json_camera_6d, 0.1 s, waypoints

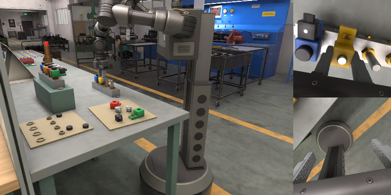R -130 -413 1440, 0 94 33, -13 -33 94, 110. L -280 -118 1311, 0 94 33, 64 25 -73, 35. Base. Camera 1253, 0 -94 -33
{"right": {"position": [-0.130, -0.413, 1.440], "rotation": [-0.992, 0.040, -0.120, -0.126, -0.328, 0.936], "gripper": 0.110}, "left": {"position": [-0.280, -0.118, 1.311], "rotation": [0.768, -0.213, 0.603, 0.640, 0.254, -0.725], "gripper": 0.035}, "base": [0.000, 0.000, 0.000]}

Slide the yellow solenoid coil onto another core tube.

{"right": {"position": [-0.130, -0.414, 1.439], "rotation": [-0.992, 0.040, -0.120, -0.126, -0.328, 0.936], "gripper": 0.110}, "left": {"position": [-0.280, -0.118, 1.312], "rotation": [0.769, -0.211, 0.603, 0.639, 0.257, -0.725], "gripper": 0.046}, "base": [0.001, 0.000, 0.000]}
